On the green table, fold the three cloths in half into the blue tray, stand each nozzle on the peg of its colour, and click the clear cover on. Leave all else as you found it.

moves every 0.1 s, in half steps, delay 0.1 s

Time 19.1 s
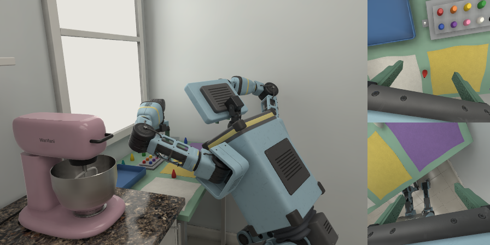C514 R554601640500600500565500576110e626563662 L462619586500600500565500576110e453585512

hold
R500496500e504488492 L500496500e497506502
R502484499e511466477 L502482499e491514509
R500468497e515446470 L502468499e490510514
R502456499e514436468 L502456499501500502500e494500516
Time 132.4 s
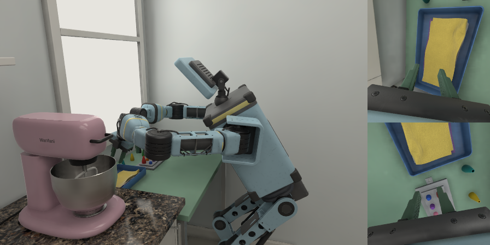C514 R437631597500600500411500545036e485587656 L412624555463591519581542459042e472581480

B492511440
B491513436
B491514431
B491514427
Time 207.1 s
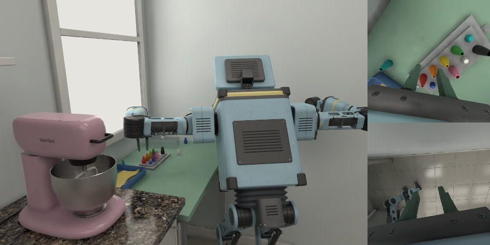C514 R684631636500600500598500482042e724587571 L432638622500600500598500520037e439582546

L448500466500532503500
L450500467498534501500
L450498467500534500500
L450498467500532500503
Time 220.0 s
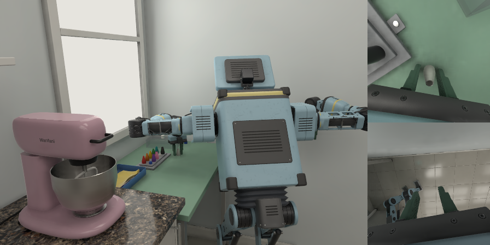C514 R684631636500600500598500482042e724587571 L483657651500600500590500543037e434596593

hold
L500500500500500500496
hold
L500500500500500500496
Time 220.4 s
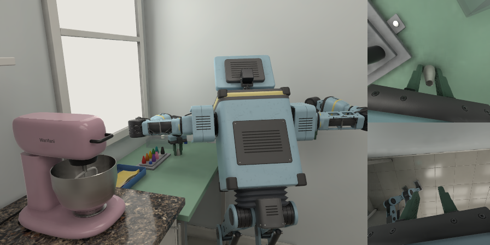C514 R684631636500600500598500482042e724587571 L483657651500600500590500543029e434596593

hold
L500500500500500500496
hold
L500500500500500500496
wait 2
L500492500
L500480500
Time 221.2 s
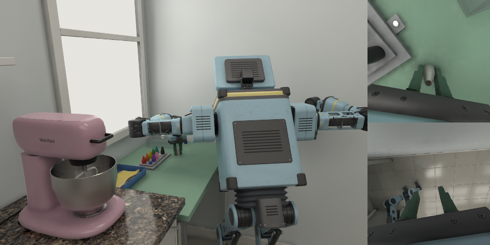C514 R684631636500600500598500482042e724587571 L483656651500600500590500543025e434596593

L500468500
L500460500
L500454500
L498450501
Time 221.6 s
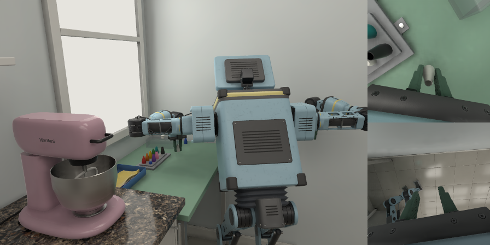C514 R684631636500600500598500482042e724587571 L483650651500600500590500543025e434594592

L494450499
L488452494
L471468484
L455484475
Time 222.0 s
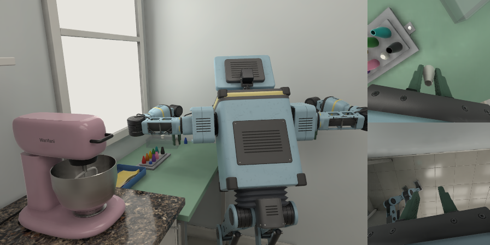C514 R684631636500600500598500482042e724587571 L481638650500600500590500543025e434592591

L440496467
L432502463
L432504463
L438504465
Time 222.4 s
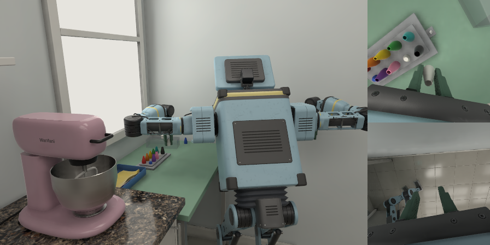C514 R684631636500600500598500482042e724587571 L467637643500600500590500543025e433588577

L447504471e504494448
L458504479
L471502486
L483502490
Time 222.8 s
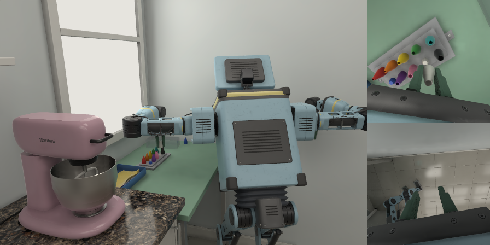C514 R684631636500600500598500482042e724587571 L457638637500600500590500543025e434586565

L491500494
L496500498
hold
hold
L501510502
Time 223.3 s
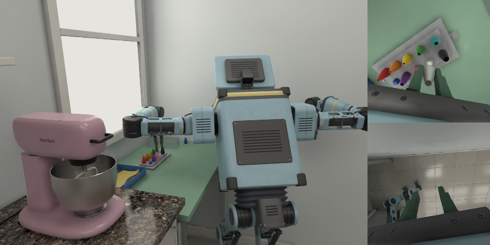C514 R684631636500600500598500482042e724587571 L455638636500600500590500543025e434585562

L503520500
L502526499
L502530499
L502528499
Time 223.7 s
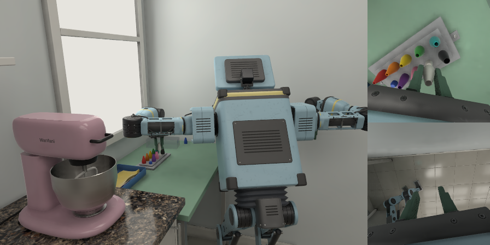C514 R684631636500600500598500482042e724587571 L455641636500600500590500543025e434585563

L502522499
L500518500
L500516500
L501516502
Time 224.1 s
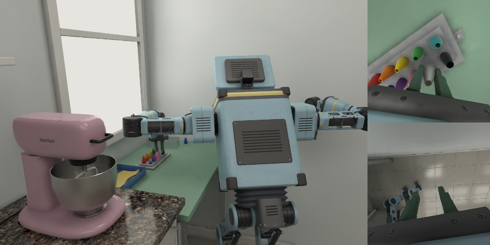C514 R684631636500600500598500482042e724587571 L456647636500600500590500543025e434585563

L500514500
L500514500
L500512500
L500508500
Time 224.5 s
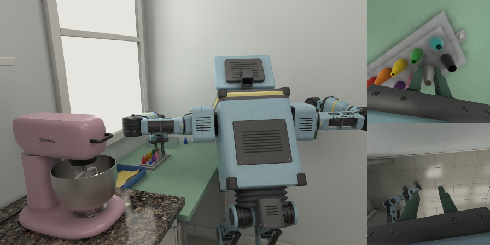C514 R684631636500600500598500482042e724587571 L456651636500600500590500543025e434585563

hold
hold
L500500500500500500510
hold
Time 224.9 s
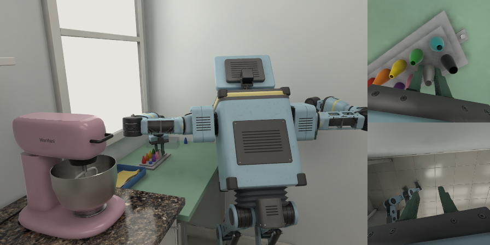C514 R684631636500600500598500482042e724587571 L456651636500600500590500543025e434586564

hold
hold
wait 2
L500492500
L500480500
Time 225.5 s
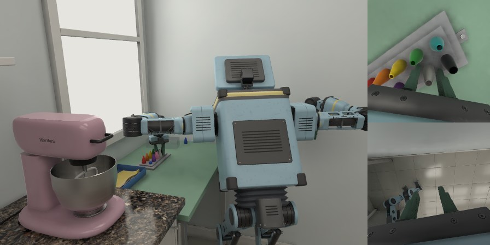C514 R684631636500600500598500482042e724587571 L456651636500600500590500543035e434586564

L500466500
L501456502
L505452507500504500500
L510454515500506500500
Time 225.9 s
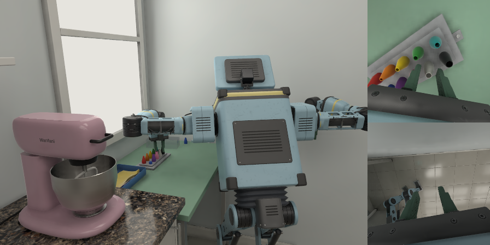C514 R684631636500600500598500482042e724587571 L456645636500600500590500543035e434585563

L519466530500512500500
L531480547500518500503
L541488561500524500500
L549490573500528500500
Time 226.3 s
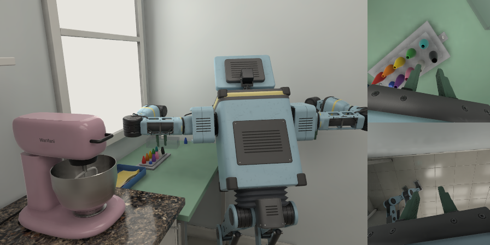C514 R684631636500600500598500482042e724587571 L460637642500600500594500535037e433587571

L553492578500532500500
L554492579500532500504
L554492582500530500500e520512604
L550494584501530502500
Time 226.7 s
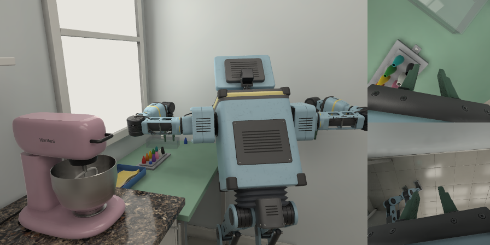C514 R684631636500600500598500482042e724587571 L470635657500600500599500515042e434592593

L546496585501530502500
L544502586500528500500
L541504589502528499500
L539506590503528500500
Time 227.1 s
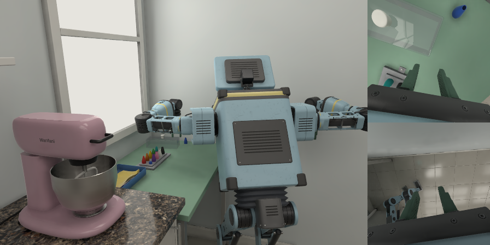C514 R684631636500600500598500482042e724587571 L482634678500600499599500490042e442594615

L536506588501526502500
L534506582501524502500
L528506571503520500500e547494555
L522510558503516500500
